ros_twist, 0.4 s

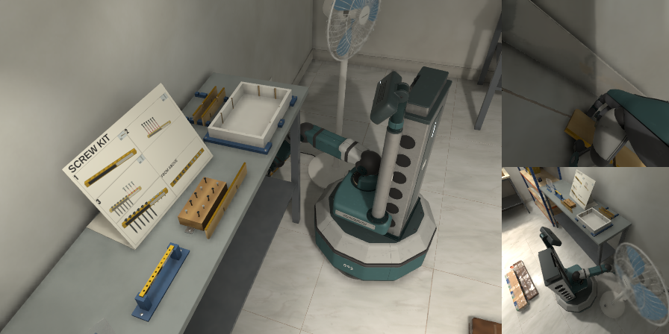R 700 -93 0, 0 1 -100, 98 -17 0, 31, tips 14 15 109, 16 79 110, 6 45 63. Base. Camera -332 1343 1837, 44 -57 -70, -83 -54 -8

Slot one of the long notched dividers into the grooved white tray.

twist: {linear: {x: -0.006, y: -0.080, z: 0.048}, angular: {x: -0.13, y: 0.01, z: 0.05}}
gripper: {position: 0.034}
thumb: {thumb_x: 0.003, thumb_y: -0.002, thumb_z: -0.001}
index: {index_x: 0.001, index_y: 0.000, index_z: -0.002}
middle: {middle_x: 0.000, middle_y: 0.000, middle_z: 0.016}
cmd_vel: {linear: {x: 0.000, y: 0.000}, angular: {z: 0.000}}
